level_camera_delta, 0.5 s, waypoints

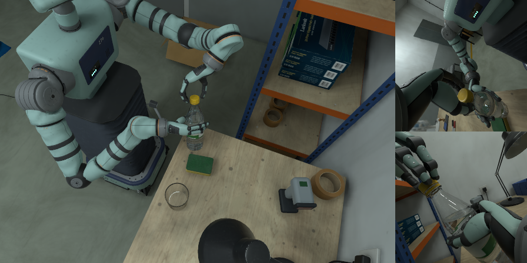R 32 793 473, 78 23 58, 63 -26 -73, 46, tips 13 10 105, 17 76 107, 4 61 106. L 12 694 499, 3 93 -38, 95 10 31, 39, tips 13 -14 105, 18 -65 106, 4 -65 105. Camera 954, 3 88 47, 100 -3 0

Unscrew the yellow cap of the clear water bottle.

R500499500500500500485t503527497i500485501m500489497 L501499499501500502486t500493500i500509500m500508500
